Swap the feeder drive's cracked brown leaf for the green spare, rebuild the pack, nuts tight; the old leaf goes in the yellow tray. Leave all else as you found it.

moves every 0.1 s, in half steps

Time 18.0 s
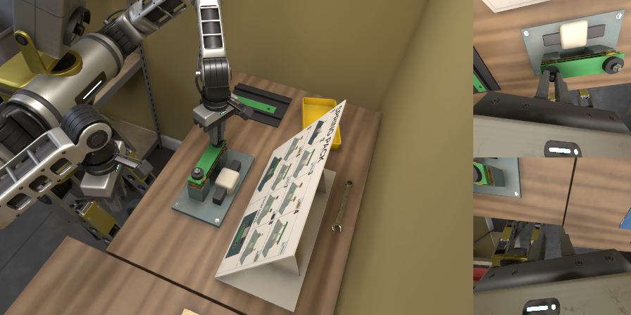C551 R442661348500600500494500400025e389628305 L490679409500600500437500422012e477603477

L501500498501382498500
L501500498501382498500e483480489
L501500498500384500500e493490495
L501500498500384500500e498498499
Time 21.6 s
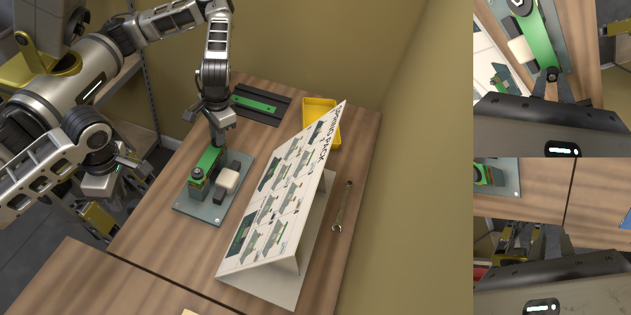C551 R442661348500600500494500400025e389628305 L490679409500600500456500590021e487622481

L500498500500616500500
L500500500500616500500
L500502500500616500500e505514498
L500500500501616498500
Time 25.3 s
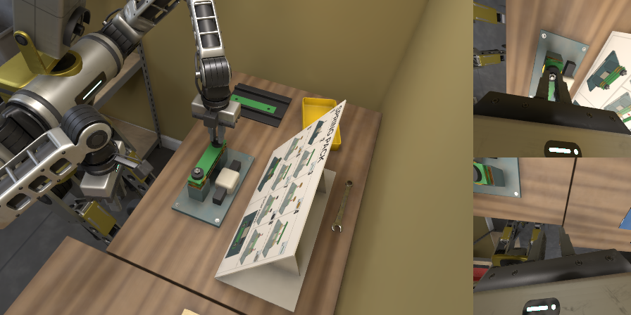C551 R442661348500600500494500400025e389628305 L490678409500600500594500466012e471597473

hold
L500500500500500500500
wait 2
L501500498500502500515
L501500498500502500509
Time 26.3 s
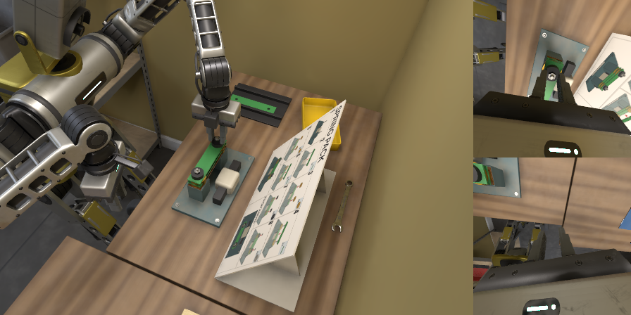C551 R442661348500600500494500400025e389628305 L490678409500600500595500468021e471597473

L500500500500592500500
L502500501501612498500
L502500501501614498500
L500500500500616500500
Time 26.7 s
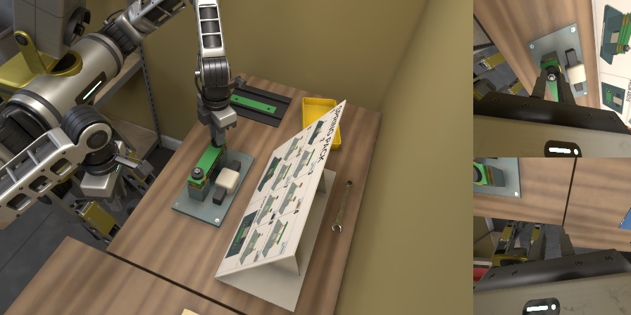C551 R442661348500600500494500400025e389628305 L490678409500600500546500411021e477603477

L500500500500616500500
L500500500500616500500e519526508
L500502500500616500500
L500500500501616498500
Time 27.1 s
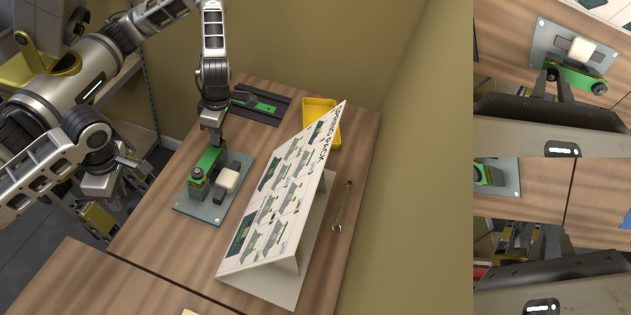C551 R442660348500600500494500400025e389628305 L490678409500600500461500408021e481609479

L500500500501616498500
L500500500500616500500e511522505
L500502500500616500500
L500500500500616500500
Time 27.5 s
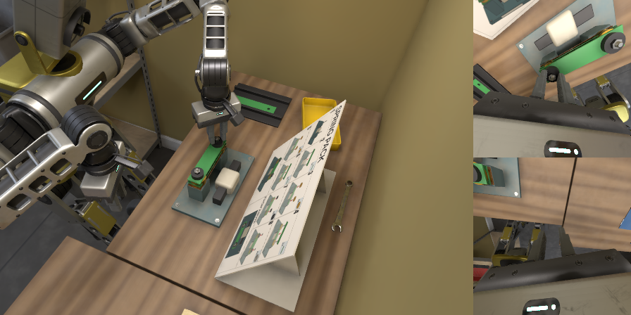C551 R442661348500600500494500400025e389628305 L490678409500600500408500460021e484615480

L500500500502616501500
L500500500500616500500e510520502
L500500500500616500500
L500500500500616500500
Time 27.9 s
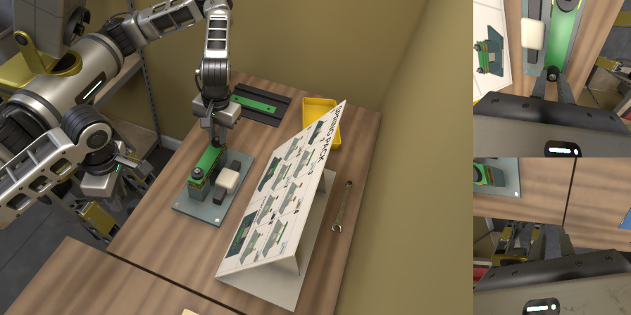C551 R442660348500600500495500400025e389628305 L490678409500600500416500554021e487620481

L500502500500616500500
L500500500500616500500e505514498
L500500500500616500500
L500500500500616500500
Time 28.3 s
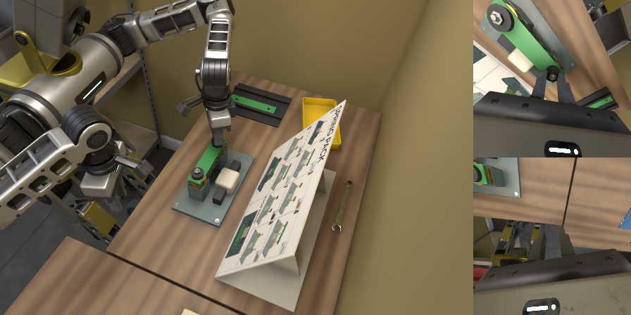C551 R442661348500600500494500400025e389628305 L490678409500600500487500599021e488624481

L500500500500616500500
L500500500501616498500e504514500
L500500500501608498500
L500502500500568500500
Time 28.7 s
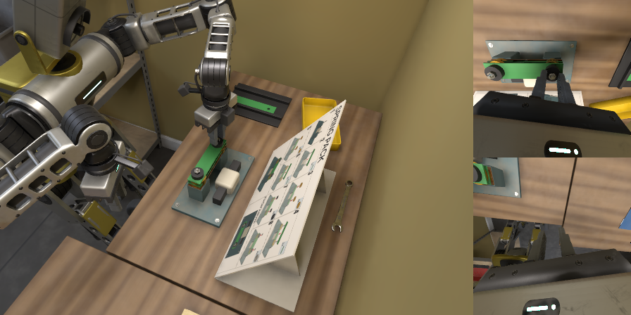C551 R442660348500600500494500400025e389628305 L490678409501600500566500575021e489628481

L500500500500524500479
hold
hold
hold
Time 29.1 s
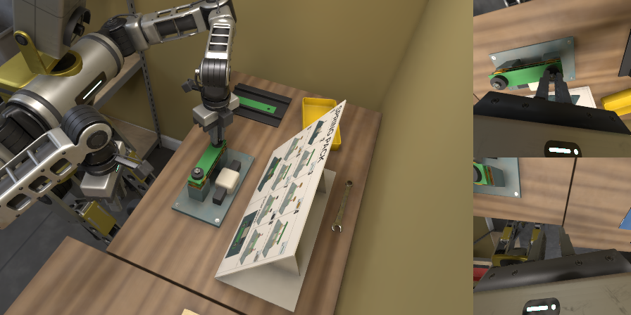C551 R442661348500600500494500400025e389628305 L490678409500600500574500568012e489628481

L500500500500492500500
L500500500500452500500
L500500500500408500500e495482502
L498500499500388500500
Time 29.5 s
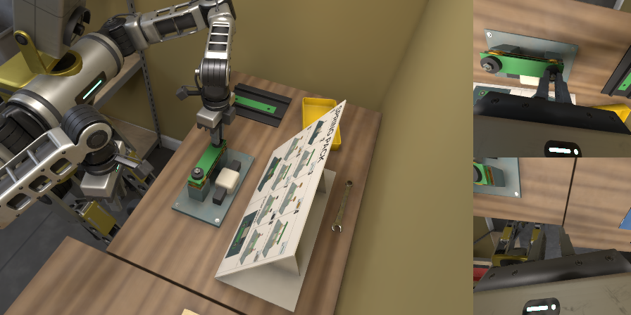C551 R442660348500600500495500400025e389628305 L490678409501600500536500593012e489627481

L498500499499384502500
L498500499499384502500
L498500499500384500500e491478501
L499500497500384500500
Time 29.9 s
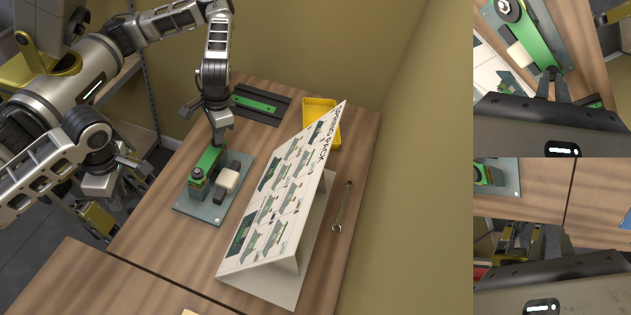C551 R442661348500600500494500400025e389628305 L490678409500600501452500587012e488623481

L499500497498384499500
L499500497498384499500
L499500497498384499500e491476496
L499498497498384499500
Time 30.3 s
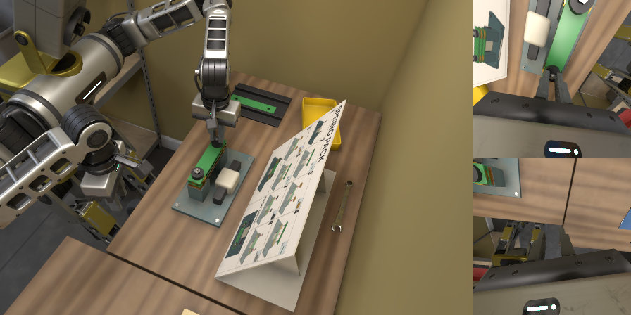C551 R442660349500600500495500400025e389628305 L490678409500600501402500519012e486618481

L500498496498384499500
L502498496498384499500e488476497
L502498496498384499500
L502498496498384499500
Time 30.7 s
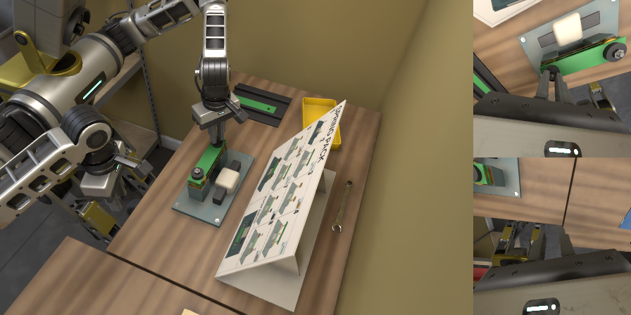C551 R442661348500600500494500400025e389628305 L490678409500600501422500437012e483613480

L502498496498384499500e483472493
L502498496498384499500
L502498496498384499500
L503498497498384499500
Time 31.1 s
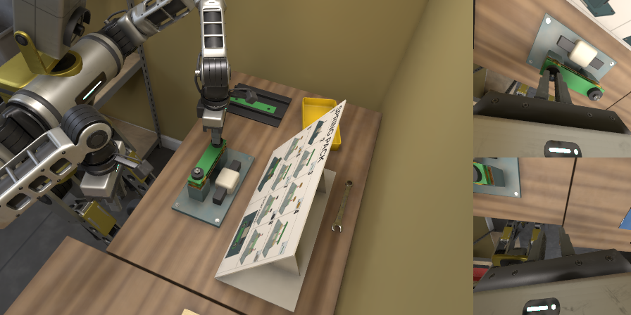C551 R442660348500600500494500400025e389628305 L490678409500600500498500400012e480608479

L503498499500384500500e477468487
L503498499500384500500
L503498499501384498500
L503498499501384498500
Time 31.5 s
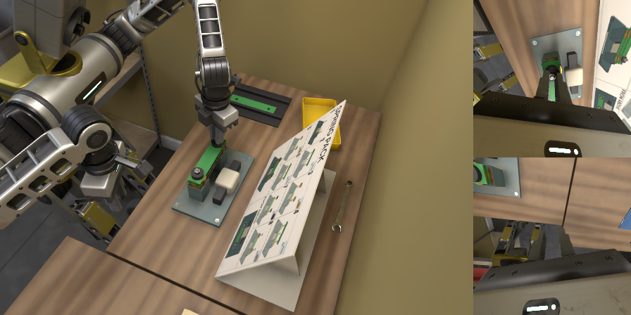C551 R442660348500600500494500400025e389628305 L490678409500600500575500434012e475601476

L503498499500392500500
L503498499500432500500
hold
L502498501500496500500
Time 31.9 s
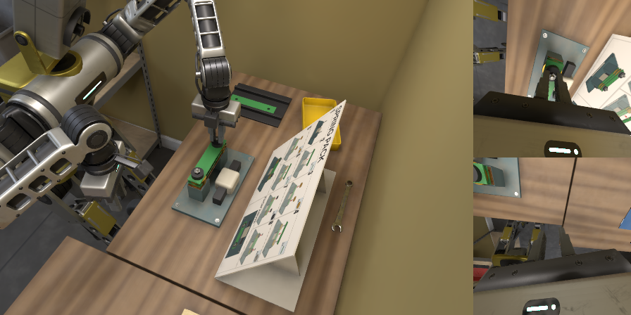C551 R442661348500600500494500400025e389628305 L490678409500600500595500470012e472598474

hold
hold
L502498501501502498515
L500498500501502498509
